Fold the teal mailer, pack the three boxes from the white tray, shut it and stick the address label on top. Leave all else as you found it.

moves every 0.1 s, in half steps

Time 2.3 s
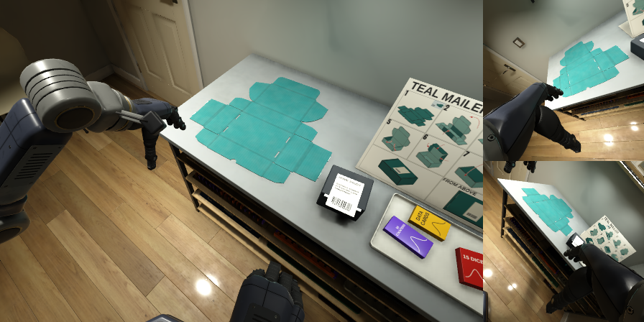C553 R502603259500600500535500593096t515488623i521606624m504606625r487607622l472604602e473616200 L458600338500600500464500407096t515512623i521394624m504394625r487393622l472396602e389596294

R498498498 L498498498
B502503498
R498500498 B507509492
L496500502 B514518484
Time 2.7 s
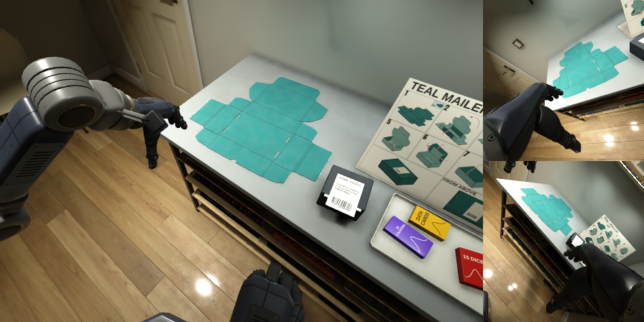C553 R502603259500600500537500593096t515488623i521606624m504606625r487607622l472604602e472616201 L459599338500600500463500407096t515512623i521394624m504394625r487393622l472396602e389596296

B522527477
B528534470
B534540464
B538545460
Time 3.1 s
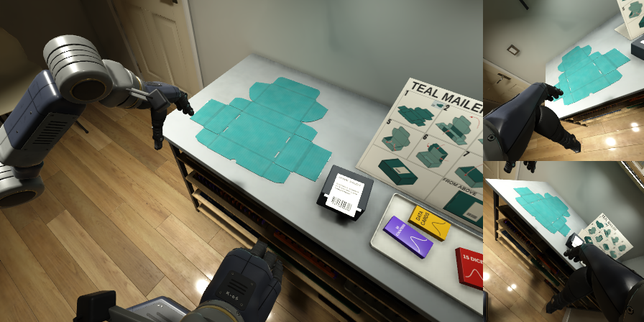C553 R496603267500600500544500590096t515488623i521606624m504606625r487607622l472604602e462616211 L460600350500600500456500410096t515512623i521394624m504394625r487393622l472396602e387596314

B540548457
B541549455
B542550455
B541548457
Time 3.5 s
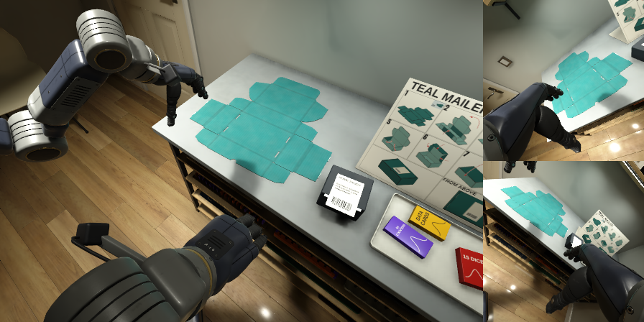C553 R490603281500600500558500582096t515488623i521606624m504606625r487607622l472604602e448616229 L466600368500600500442500418096t515512623i521394624m504394625r487393622l472396602e389596340

B538545460
B533540464
B528534469
B522527476
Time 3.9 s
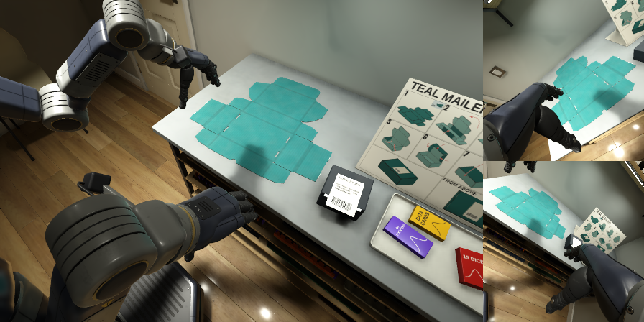C553 R486603292500600500566500575096t515488623i521606624m504606625r487607622l472604602e439616245 L472600381500600500434500425096t515512623i521394624m504394625r487393622l472396602e392596362

B515519483
B508510491
hold
hold
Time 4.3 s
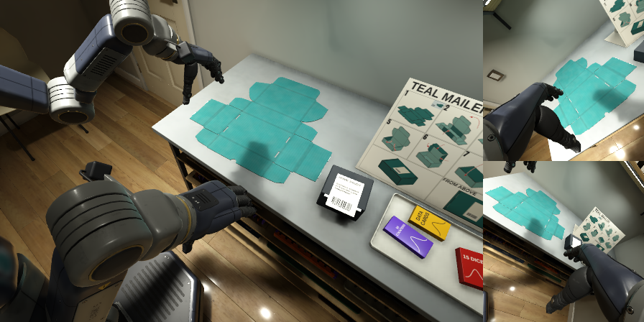C553 R486603294500600500568500574096t515488623i521606624m504606625r487607622l472604602e437616250 L474600384500600500432500426096t515512623i521394624m504394625r487393622l472396602e394596369

hold
hold
hold
hold
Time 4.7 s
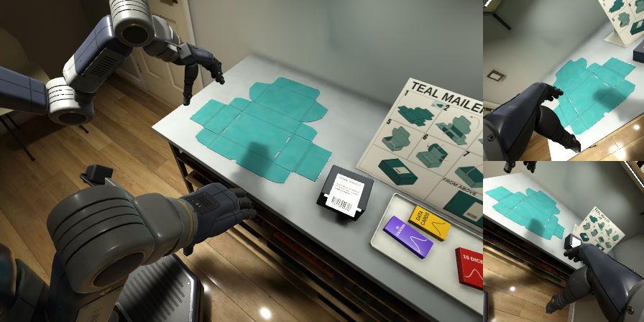C553 R486603293500600500567500574096t515488623i521606624m504606625r487607622l472604602e437616249 L474600383500600500432500426096t515512623i521394624m504394625r487393622l472396602e394596368

hold
hold
hold
hold
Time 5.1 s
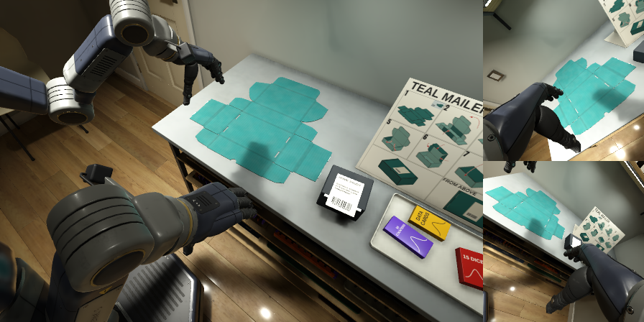C553 R486603294500600500567500574096t515488623i521606624m504606625r487607622l472604602e437616250 L474600383500600500433500426096t515512623i521394624m504394625r487393622l472396602e394596368

Lt505497501i500497499m500499500
Lt534476501i501487494m500492499r500497499
Lt557446489i503478488m500478495r499488496l498496497
Lt553420469i505468477m500465486r497476488l494493495
